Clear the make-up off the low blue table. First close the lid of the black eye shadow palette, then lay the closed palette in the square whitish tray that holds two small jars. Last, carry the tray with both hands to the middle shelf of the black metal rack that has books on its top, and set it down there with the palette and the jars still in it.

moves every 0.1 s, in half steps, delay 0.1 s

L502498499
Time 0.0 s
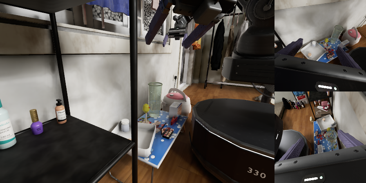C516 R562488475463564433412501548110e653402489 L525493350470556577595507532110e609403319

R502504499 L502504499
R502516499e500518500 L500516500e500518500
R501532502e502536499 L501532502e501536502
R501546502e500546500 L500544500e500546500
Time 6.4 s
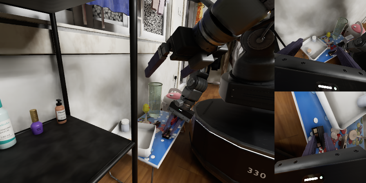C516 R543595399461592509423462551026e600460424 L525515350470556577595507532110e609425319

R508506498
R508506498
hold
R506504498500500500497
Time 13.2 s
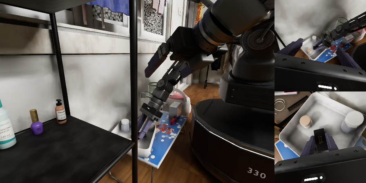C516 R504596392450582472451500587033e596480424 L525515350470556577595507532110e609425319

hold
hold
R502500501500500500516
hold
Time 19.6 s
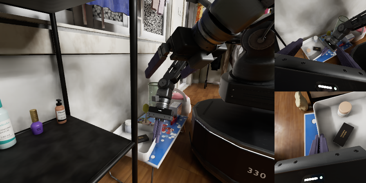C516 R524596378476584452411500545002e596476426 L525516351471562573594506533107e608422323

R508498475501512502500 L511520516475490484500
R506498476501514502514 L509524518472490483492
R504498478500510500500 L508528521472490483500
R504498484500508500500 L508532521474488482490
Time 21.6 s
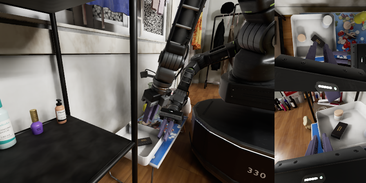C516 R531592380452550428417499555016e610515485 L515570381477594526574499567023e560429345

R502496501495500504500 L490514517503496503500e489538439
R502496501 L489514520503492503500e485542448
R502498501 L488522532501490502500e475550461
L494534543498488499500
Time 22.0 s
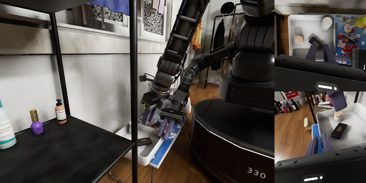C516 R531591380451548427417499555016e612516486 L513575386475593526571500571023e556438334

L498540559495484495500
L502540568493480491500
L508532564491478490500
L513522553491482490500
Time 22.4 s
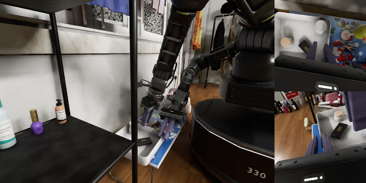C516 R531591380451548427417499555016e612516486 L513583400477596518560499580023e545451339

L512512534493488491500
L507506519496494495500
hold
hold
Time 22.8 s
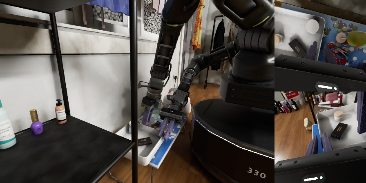C516 R531591380451548427417499555016e612516486 L515586405481597513555500584023e541454344

L500498500500500500500
hold
hold
L502498499
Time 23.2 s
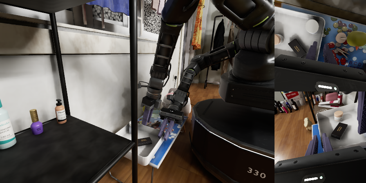C516 R531591380451548427417499555016e612516486 L515586405481597513555499584023e541454344

hold
L498506501
R501498502498498501500 L497516503
R499498502 L497522503500498500500
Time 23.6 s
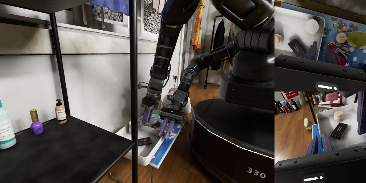C516 R531591380452547426416500555016e611515485 L515588405481597513555499583023e540456344

R499498502 L495524504500498500497e488534501
R499498504500498500500 L495528504498498501500
R499498504 L493528504
R499498502 L495524504
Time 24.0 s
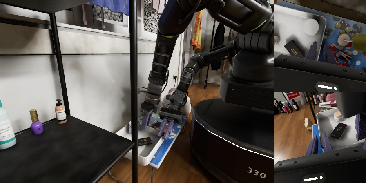C516 R531591381453547426416500554016e610513485 L513594406481597512554500584020e537462345

L495518504
L499512502
hold
R500498500
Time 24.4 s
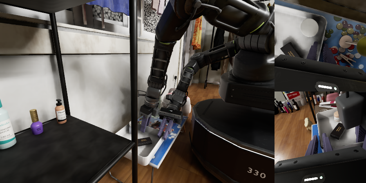C516 R531591381453547426416500554016e610513485 L513597406481597512554500584020e536465345

R500498500498500501484 L502496499500498500481
hold
L500498500
hold
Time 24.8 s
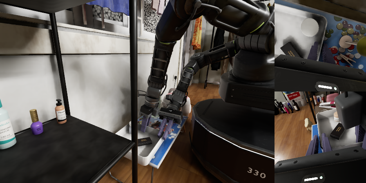C516 R531591381453547425416500554005e610513485 L513597406481597512553500585008e536465345

hold
R501498502
hold
hold
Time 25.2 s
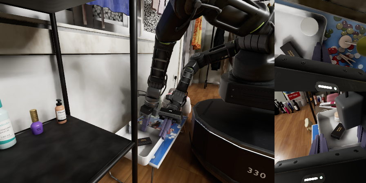C516 R531591381453547425415500553002e609512485 L513597406481597512553500585003e536465345

R501488502 L499488498
R501478502 L499478498
R499462502501500502500 L498462499
R498450501 L498450499
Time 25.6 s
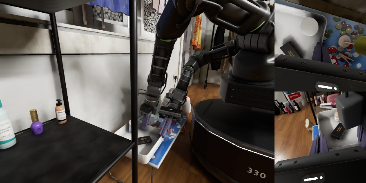C516 R531587381453547425415500553002e609509486 L513593406482598512553499585002e538461345

R499436498 L499436496499502502500
R498424494 L498424492
R497418490500502500500 L496418487e540434487
R494414487 L496414485e546434485
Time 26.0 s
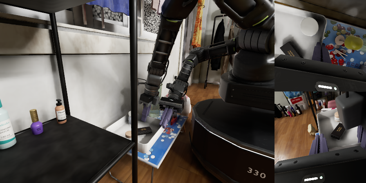C516 R531572379453547425415500553002e609501489 L513578405482598513553499585002e544448343

R493412483 L493414481e551432488
R490414480 L492414477e555434489
R489416474501502502500 L490416472499502504500e559440488
R487418470 L489418468
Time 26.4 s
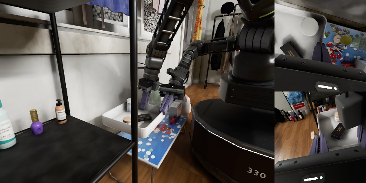C516 R529554374453547426416500554002e606490489 L511559400482597513554498584002e556434340

R481422464499502502500 L483422461
R478428458 L479430456497502503500
R475440455501502502500 L476442453
R472454454 L474456451
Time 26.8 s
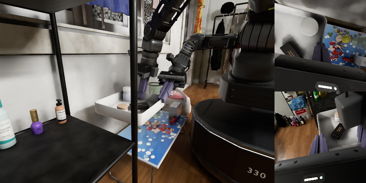C516 R524539365452547426416500554002e602480482 L507545391482598513555499584002e568425339

R470472452501502502500 L471474450
R471488454 L471490450
R469498455e480508450 L470498452
R469502457e480504445 L468502453
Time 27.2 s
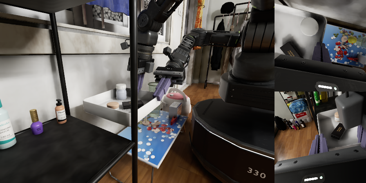C516 R518536354452547426416500555002e597476470 L500542380482598513555499583002e571425336

R470506459e484496442 L471506454
R467504457e485506440 L469504455
R467504457e487528447 L469504455
R465502456e489546455 L466504453
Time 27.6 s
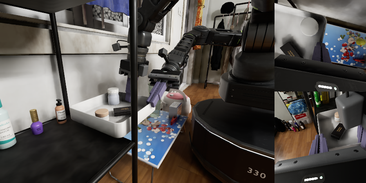C516 R512538345452547426416500554002e594478458 L495544371482598513555499584002e569428331

R465502456 L466502453
R465500458 L467502455
R468498459 L469500457
R470500461 L472500458
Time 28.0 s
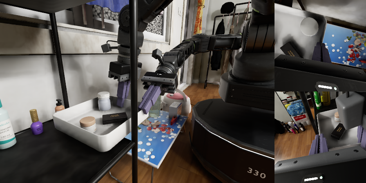C516 R505539335452547426416500554002e593489448 L488545361483598513555499584003e567433327

R471500464 L473500462
R474500468 L476502467
R480502474 L482504474
R485508483 L486508481
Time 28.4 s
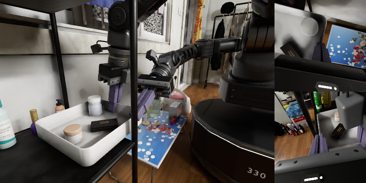C516 R500540328452547426416500555002e594495436 L483546354483598513555499584002e565437324

R492510492 L493510490
R498510499 L497510497
R499504502500502500500 L500504500
hold
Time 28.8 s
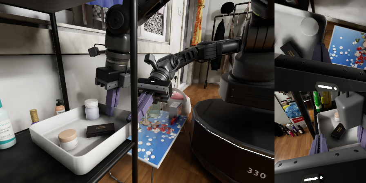C516 R499542327451546426416500555002e595497433 L482548352481597512555500584002e565438324

hold
hold
hold
R501500502502500499512
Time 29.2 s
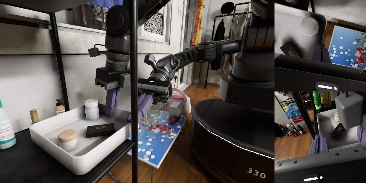C516 R499542327451546426416500555002e595497433 L482548352481597512555500584002e565438324

hold
hold
hold
hold
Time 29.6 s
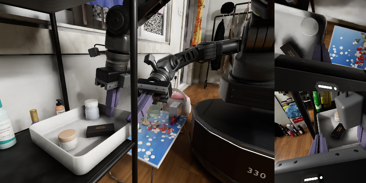C516 R499542327451546426416500555010e595497433 L482548352481597512555500584002e565438324

hold
R505494505 L500498500500500500514
R512486513502502499500
R517480524499502498500
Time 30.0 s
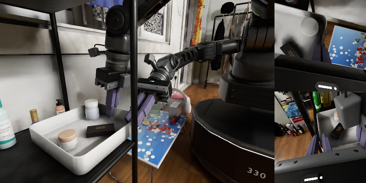C516 R500541328451547427417500556014e594495436 L482548352481597512555500584005e565438323

R523476531499502498500 L499498498
R525474537 L499498496
R527472536501500502500 L496498493
R527468536501500504519 L495498489499500502500
